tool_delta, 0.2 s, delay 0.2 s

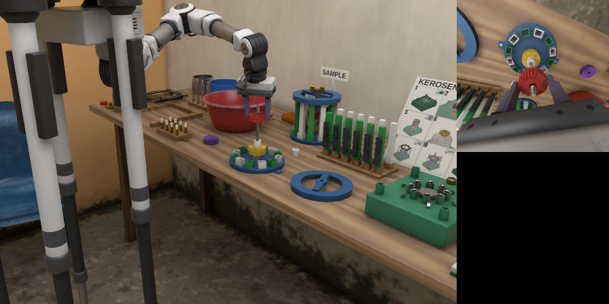R 93 389 1367, 8 98 20, -94 0 35, 56. Base. Camera 558, 0 35 93, 100 0 0

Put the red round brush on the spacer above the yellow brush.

R511499539501463500499
